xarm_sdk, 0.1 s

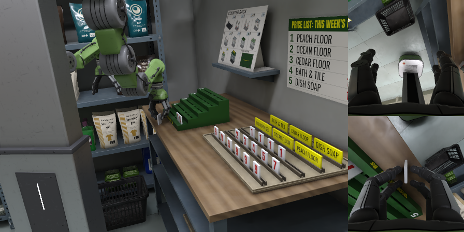R 545 -216 39, -4 0 -100, 20 98 -1, 18, tips 19 -17 146, 18 17 147, -18 16 147, -18 -16 146. L 639 103 167, 0 0 -100, 0 -100 0, 126, tips 18 74 147, 18 -74 147, -18 -74 147, -18 74 147. Base. Camera -852 -596 503, 93 20 -31, 18 -98 -9
right.set_servo_cartesian([545.4, -216.2, 38.7, -179.6, -2.5, 168.7])
right.set_gripper_position(118)
right.move_thumb(18.8, -16.6, 146.4)
right.move_index(18.4, 16.9, 146.7)
right.move_middle(-18.4, 16.4, 146.6)
right.move_ring(-18.4, -16.0, 146.2)
left.set_servo_cartesian([639.1, 102.6, 167.1, -179.9, 0.1, 0.0])
left.set_gripper_position(850)
left.move_thumb(18.4, 74.0, 146.6)
left.move_index(18.4, -74.1, 146.5)
left.move_middle(-18.4, -74.1, 146.5)
left.move_ring(-18.4, 74.1, 146.5)
base.move(0.0, 0.0, 0.0)

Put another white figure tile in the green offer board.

right.set_servo_cartesian([546.9, -216.4, 44.5, -179.8, -1.5, 168.4])
right.set_gripper_position(116)
right.move_thumb(18.8, -16.4, 146.8)
right.move_index(18.4, 17.3, 146.5)
right.move_middle(-18.4, 16.7, 146.5)
right.move_ring(-18.4, -16.1, 146.2)
left.set_servo_cartesian([639.3, 102.6, 167.0, -179.9, 0.0, 0.0])
base.move(0.1, 0.0, 0.0)
